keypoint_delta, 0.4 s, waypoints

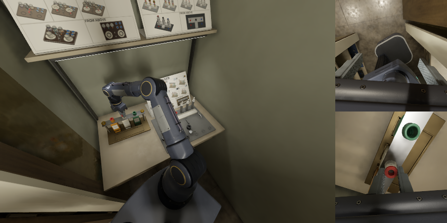R -323 618 519, 0 100 0, 82 0 -57, 24. L -411 388 -214, 0 100 0, -19 0 98, 110. Base. Head -45 48. Camera 778, 0 75 66, 100 0 0

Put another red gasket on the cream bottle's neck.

R500502499490500508510500494 L500500500 B500500500
